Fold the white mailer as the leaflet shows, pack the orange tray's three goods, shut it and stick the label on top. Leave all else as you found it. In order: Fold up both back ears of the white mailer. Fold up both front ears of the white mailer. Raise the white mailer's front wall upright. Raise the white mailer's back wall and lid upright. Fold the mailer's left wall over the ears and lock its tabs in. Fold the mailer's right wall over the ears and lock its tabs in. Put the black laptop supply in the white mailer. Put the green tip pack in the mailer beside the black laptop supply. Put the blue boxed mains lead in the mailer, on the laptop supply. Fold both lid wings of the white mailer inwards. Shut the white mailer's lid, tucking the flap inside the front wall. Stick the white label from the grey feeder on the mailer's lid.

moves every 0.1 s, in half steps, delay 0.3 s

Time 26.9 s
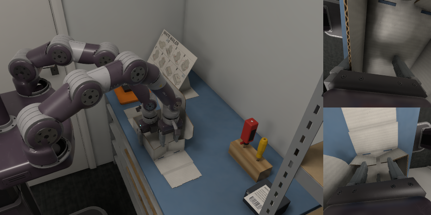C539 R510721462498600499412498453057e477610437 L490737481502600496589500546094e450624481

L481430547498456500500
L472474567499438498496
L464500582499428496500
L463510588499426496478
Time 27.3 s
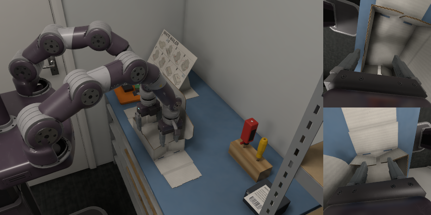C539 R510721462498600499412498453058e477610437 L488713485503600495583500556094e445604483

L461520598499430496500
R501528496 L458526609501434496477
L455530615501436496500
L454532617501438496478
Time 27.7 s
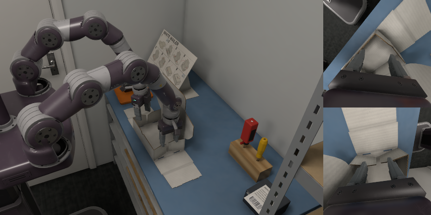C539 R510721462498600499412498453058e477610436 L480713503510599496544499590069e439598493

L452532616501438496500
L455532615501440496477
L458530609501442496500
L463526596503448497500
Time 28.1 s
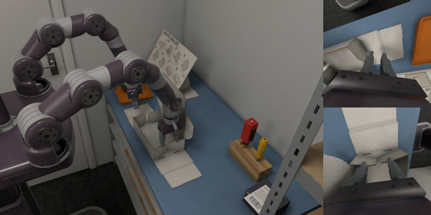C539 R510721462498600499412498453058e477610436 L470719528514599501498500600024e434601508

L474518566502466499500
L488510532502482499500
L499502512
L503500503
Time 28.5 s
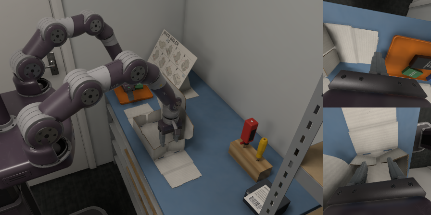C539 R510721463498600499412498453058e477610436 L461725549516599506459501591000e428607522

hold
hold
hold
hold
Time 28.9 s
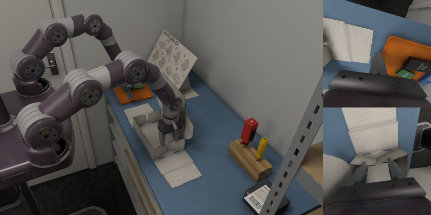C539 R510721463498600499412498453058e477610437 L459726552516598508454500589000e426609524

hold
L506502499
L511502498
L509502498
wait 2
L516530502500500502500
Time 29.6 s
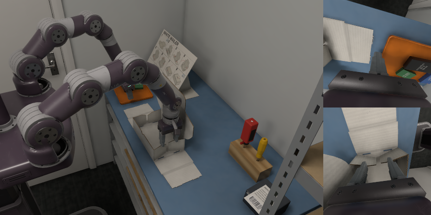C539 R510721463498600499412498453058e477610437 L460726552516598508455500589000e427609524

L528558504
L528558504
L520540503
L513526497
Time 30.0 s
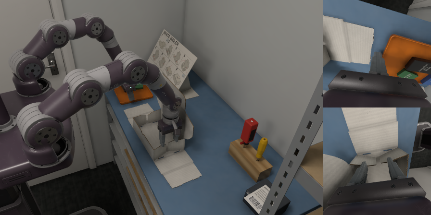C539 R510721463498600499412498453058e477610437 L462730552515599507455500589000e428611524

L511516490
L511508486
L510502484
L509494486
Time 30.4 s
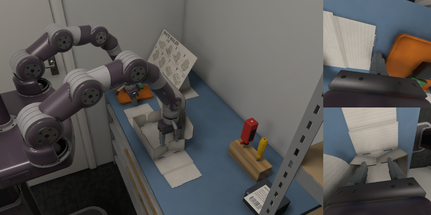C539 R510722463498600499412498453058e477610437 L465738553515599507455500589000e430621525

L509484490
L509472488493500496500
L512466484485502494500
L513462478476504490500
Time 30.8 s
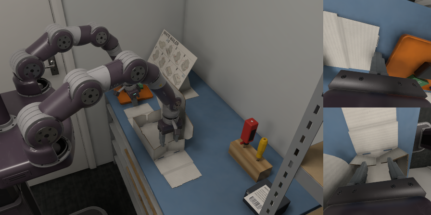C539 R510722463498600499412498453058e477610437 L466737551515599508455500589000e431621524

L517462473469506484500
L520470468465506482500
L523476462465506482500
L527488455465508484500
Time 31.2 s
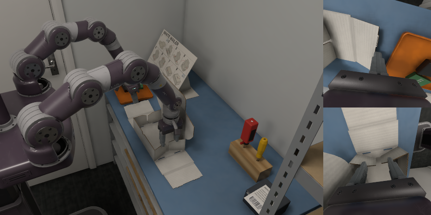C539 R510722463498600499412498453059e477610436 L467730548521598496457513589000e429616525

L528502451467506484500
L524528458476504488500
L518556467
L514554483502498499500
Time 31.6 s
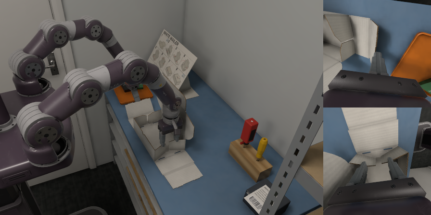C539 R510722463499600499412499453059e478610436 L471724542531591472465539585000e425616528

L508550485509498504500
L506530491509498504500
hold
hold
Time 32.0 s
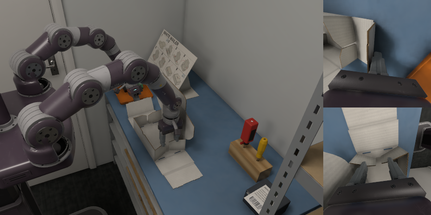C539 R510722463499600500412499453059e477610436 L474734536534588467466544583000e426625528

hold
hold
L500500498
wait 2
L502500499
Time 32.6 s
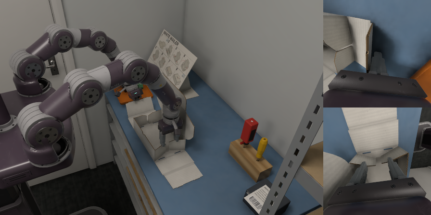C539 R510722463499600500412499453059e477610436 L474736536533589469465542584000e428627527

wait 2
L504490491
L506480483500498500500
L507470481502498500500
L508464481503498503500
